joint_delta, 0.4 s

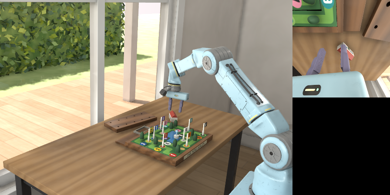R joints 19 51 -11 66 -7 82 21, 644 -241 865, -1 14 -99, 98 21 2, 42. Torso joints 424. Base. Camera -131 1047 1407, 56 -77 -31, -80 -60 5

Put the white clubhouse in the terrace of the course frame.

R527558535385403511277500 B500500500
